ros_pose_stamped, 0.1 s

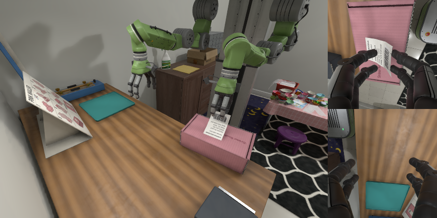R 610 -227 975, -1 0 -100, 100 6 -1, 106, tips 19 -61 147, 18 61 147, -18 61 147, -18 -60 147. L 521 126 941, 18 3 -98, -98 -6 -18, 25, tips 19 23 147, 18 -18 146, -18 -17 146, -18 24 147. Base. Camera 1058 272 1287, -65 -54 -54, -63 77 -1
right_pose: {position: {x: 0.6101, y: -0.2272, z: 0.9745}, orientation: {x: -0.684, y: -0.730, z: 0.003, w: 0.001}}
right_gripper: {position: 0.1056}
right_thumb: {thumb_x: 0.0186, thumb_y: -0.0609, thumb_z: 0.1467}
right_index: {index_x: 0.0184, index_y: 0.0606, index_z: 0.1465}
right_middle: {middle_x: -0.0184, middle_y: 0.0606, middle_z: 0.1468}
right_ring: {ring_x: -0.0184, ring_y: -0.0604, ring_z: 0.1469}
left_pose: {position: {x: 0.5214, y: 0.1264, z: 0.9407}, orientation: {x: -0.725, y: 0.683, z: -0.054, w: 0.074}}
left_gripper: {position: 0.0247}
left_thumb: {thumb_x: 0.0185, thumb_y: 0.0232, thumb_z: 0.1466}
left_index: {index_x: 0.0184, index_y: -0.0176, index_z: 0.1461}
left_middle: {middle_x: -0.0184, middle_y: -0.0172, middle_z: 0.1461}
left_ring: {ring_x: -0.0184, ring_y: 0.0238, ring_z: 0.1467}
base: {forward: 0.0000, left: 0.0000, turn_left: 0.000}

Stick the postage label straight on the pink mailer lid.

right_pose: {position: {x: 0.6101, y: -0.2271, z: 0.9744}, orientation: {x: -0.684, y: -0.730, z: 0.003, w: 0.001}}
right_gripper: {position: 0.1059}
right_thumb: {thumb_x: 0.0186, thumb_y: -0.0604, thumb_z: 0.1467}
right_index: {index_x: 0.0184, index_y: 0.0604, index_z: 0.1464}
right_middle: {middle_x: -0.0184, middle_y: 0.0604, middle_z: 0.1467}
right_ring: {ring_x: -0.0184, ring_y: -0.0603, ring_z: 0.1468}
left_pose: {position: {x: 0.5300, y: 0.1087, z: 0.9603}, orientation: {x: -0.724, y: 0.682, z: -0.071, w: 0.083}}
left_gripper: {position: 0.0246}
left_thumb: {thumb_x: 0.0185, thumb_y: 0.0226, thumb_z: 0.1462}
left_index: {index_x: 0.0184, index_y: -0.0171, index_z: 0.1461}
left_middle: {middle_x: -0.0184, middle_y: -0.0168, middle_z: 0.1461}
left_ring: {ring_x: -0.0184, ring_y: 0.0233, ring_z: 0.1460}
base: {forward: 0.0000, left: 0.0145, turn_left: 0.002}
